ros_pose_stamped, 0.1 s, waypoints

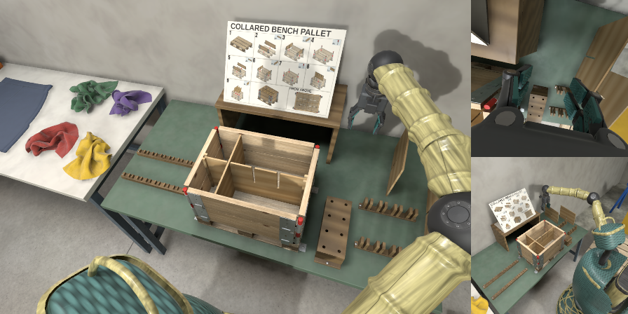R 904 -249 301, -1 1 -100, 1 -100 -1, 70. Base. Camera 136 -205 1062, 51 33 -79, 41 -90 -11
pose: {position: {x: 0.9040, y: -0.2491, z: 0.3011}, orientation: {x: -1.000, y: -0.007, z: 0.004, w: 0.003}}
gripper: {position: 0.0703}
base: {forward: 0.0000, left: 0.0000, turn_left: 0.000}

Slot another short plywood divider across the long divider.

pose: {position: {x: 0.9582, y: -0.3379, z: 0.2948}, orientation: {x: -1.000, y: 0.000, z: 0.003, w: 0.000}}
base: {forward: 0.0003, left: 0.0000, turn_left: -0.001}
